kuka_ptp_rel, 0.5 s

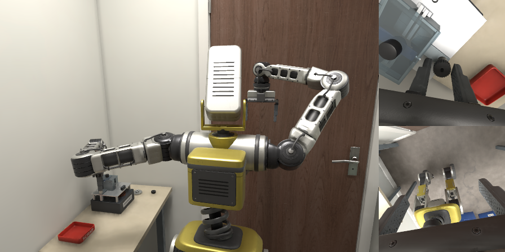R joints 148 32 -106 101 -40 98 -115, 322 -113 466, 0 0 -100, 0 -100 0, 110. L joints 104 123 -105 98 -98 87 -85, 162 618 135, 0 0 -100, -87 -50 0, 32. Torso joints 445. Base. Camera -868 -159 707, 93 29 -23, 29 -96 -2

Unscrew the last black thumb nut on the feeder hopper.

L: PTP_REL {A1 -2.71, A2 -0.59, A3 0.91, A4 -0.17, A5 1.36, A6 -1.26, A7 -59.15}
